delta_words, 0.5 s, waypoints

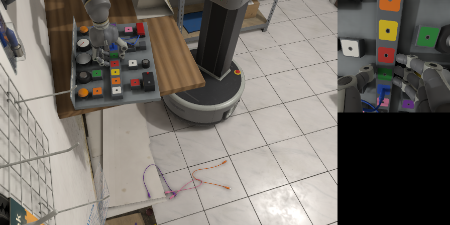R -227 901 912, 3 100 2, -98 4 -21, 37, tips 0 -51 177, 30 13 173, 0 10 173, -30 9 173. Base. Camera 1806, 3 82 57, 100 -3 0

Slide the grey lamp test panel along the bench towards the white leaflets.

R left 3 down 4 near 2 tipaway 0 close 15t500555481i500493497m500495497r500497498 B501500497
